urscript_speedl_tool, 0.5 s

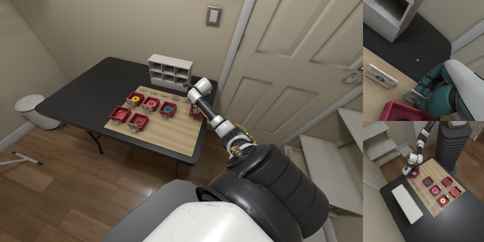R 148 598 636, 0 100 0, 31 0 95, 5, tips 15 37 124, 24 57 126, 6 57 125, -10 40 66, -21 39 60. Base. Head -40 49. Camera 1387, 4 79 61, 100 -5 0

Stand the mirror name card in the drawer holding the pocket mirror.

speedl(in_tool([0.000, -0.004, 0.000, 0.00, 0.00, 0.00]), a=5)
rq_move(255)
set_thumb([0.002, 0.013, -0.003])
set_index([-0.002, -0.010, -0.002])
set_middle([0.000, -0.008, -0.002])
set_ring([0.000, 0.000, -0.002])
set_little([0.000, 0.000, 0.000])
set_base([0.000, 0.000, 0.000])
set_head([0.00, 0.00])
